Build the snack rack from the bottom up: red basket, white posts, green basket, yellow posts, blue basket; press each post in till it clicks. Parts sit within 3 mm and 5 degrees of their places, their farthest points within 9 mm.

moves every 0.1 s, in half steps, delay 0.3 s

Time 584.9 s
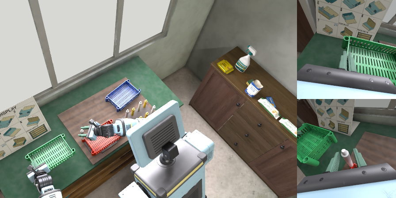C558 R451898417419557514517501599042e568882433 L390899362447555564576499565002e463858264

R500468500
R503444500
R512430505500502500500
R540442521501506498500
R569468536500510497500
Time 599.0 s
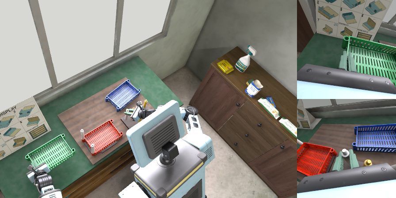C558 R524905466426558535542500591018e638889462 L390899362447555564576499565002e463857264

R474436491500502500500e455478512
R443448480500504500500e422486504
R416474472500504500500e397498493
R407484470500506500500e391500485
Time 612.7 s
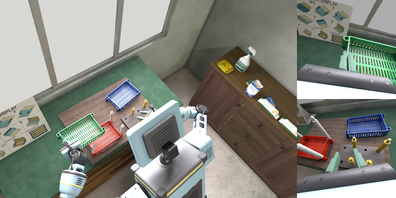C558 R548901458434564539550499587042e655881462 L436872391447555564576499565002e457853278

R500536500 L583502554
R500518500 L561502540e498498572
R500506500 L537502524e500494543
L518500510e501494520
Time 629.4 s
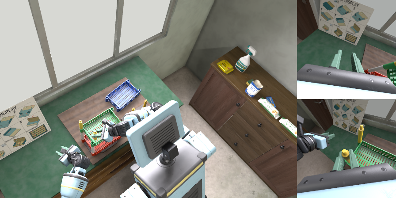C558 R473854394424564506507499600017e566852439 L428876377433557547557500582030e458855275

hold
R500500500
hold
hold
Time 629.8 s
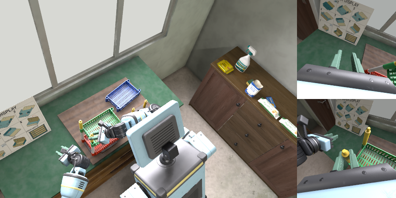C558 R471854392423564504505499600017e565852437 L429876377433557547557500582030e458855275

R503508503
R503518505500498500500
R502524504
R502524501
R502522501
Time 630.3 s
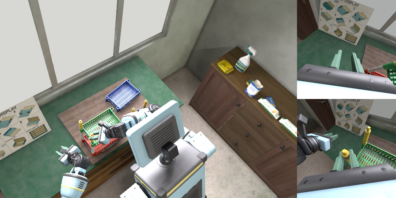C558 R471856392423564504504499600017e565852437 L429876377433557547557500582030e458855275

R500524500
R497528500
R497530500
R497534500
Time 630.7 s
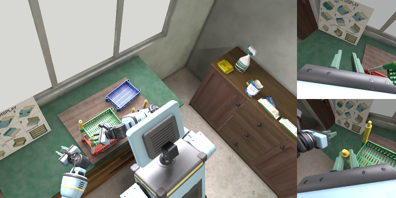C558 R471862393423564504504499600017e566856439 L429876377433557547557500582030e458855275

R496544502
R493544502
hold
hold
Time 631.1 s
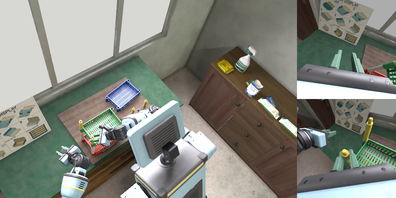C558 R472863392422563504504499600017e567858439 L429875376433557547557500582030e458855275

hold
R493526505
R496512505
R497504503
R499502502500500497525
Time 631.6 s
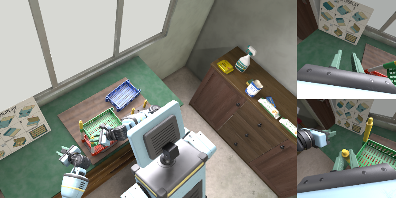C558 R472863392422562504504499600017e567858439 L429876376433557547557500582030e458855275

hold
R500500500
hold
hold
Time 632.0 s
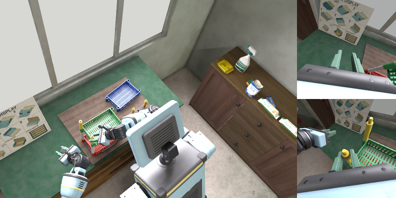C558 R471863393423564503504500600030e566857439 L429876377433557547557500582030e458855275

hold
R500484500
R500466500
R502444501
R506430508501502498500
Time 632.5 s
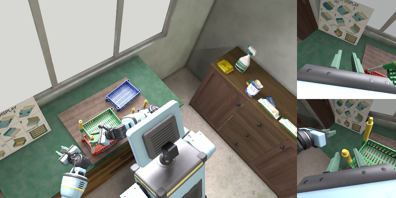C558 R471863393423564503504499600042e566857439 L429876377433557547557500582030e458855275

R523434531500506500500
R542456555500510503500
R555490574500512503500
R560520581502514501500
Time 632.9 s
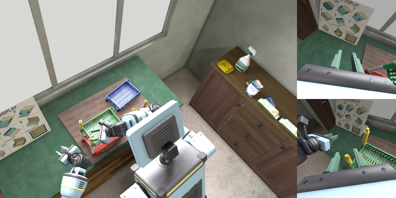C558 R472851393423564504504499600042e566850438 L428876377433557547557500582030e458855275

R560538581502516501500
R557542578502514501500
R557544578500514500500
R559546578499514502500
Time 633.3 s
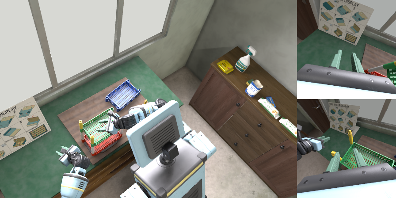C558 R483848408423563511513499599042e575850448 L429876377433557547557500582030e458855275

R559544578500514503500
R559544578502514501500
R559544578502514501500
R558546577502514501500
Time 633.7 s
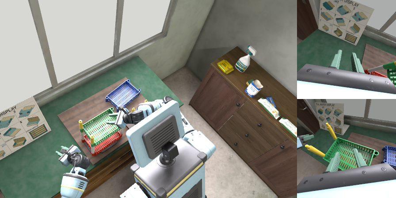C558 R496857425424562519524499597042e590859459 L429876377433557547557500582030e458855275

R556550575500514500500
R555554571499514502500e587528512
R553558570500512503500e588526508
R552562569502512501500e585528502
